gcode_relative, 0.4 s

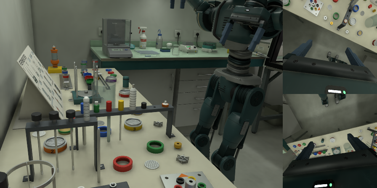R 333 -113 494, 0 0 -100, 0 100 0, 110. L 361 431 368, 36 2 -93, 21 -98 5, 110. Base. Camera 922 1115 449, -31 -90 -32, -95 31 5

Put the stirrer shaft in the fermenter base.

T2 G91 G1 X17.4 Y-8.6 Z-22.4 A2.4 B-1.0 C-4.5 S110.0
